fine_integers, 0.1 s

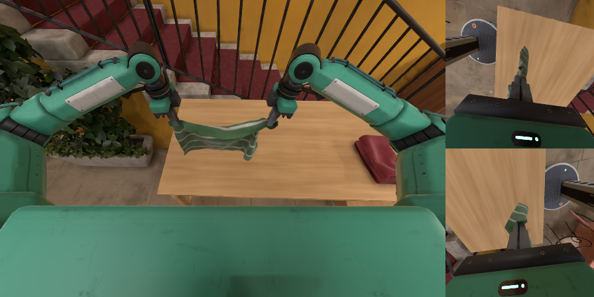R 500 -172 1202, -1 14 -99, -100 0 1, 3. L 497 171 1205, 0 -10 -100, 100 -1 0, 2. Base. Head 0 57. Camera 126 0 1607, 54 0 -84, 0 -100 0
49984,-17187,120224,-21538,21513,1634,278,49711,17094,120488,21810,21630,-1111,243,0,0,0,16,10010

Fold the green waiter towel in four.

49989,-17129,120247,-21564,21499,1624,101,49719,17151,120490,21795,21631,-1112,206,-2672,-5110,19,17,9993
